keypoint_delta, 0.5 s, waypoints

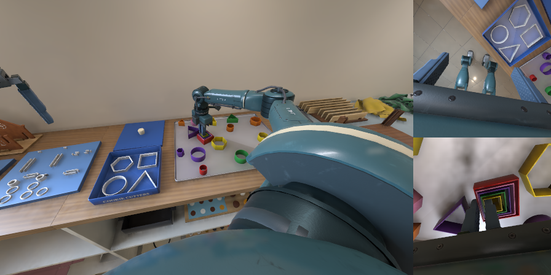R -22 448 569, 0 100 0, 59 0 -81, 11. L -385 157 211, 0 100 0, 70 0 72, 110. Base. Head -46 40. Camera 480, 0 64 77, 100 0 0

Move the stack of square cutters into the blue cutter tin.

R479450486499501494499501505 B500500500
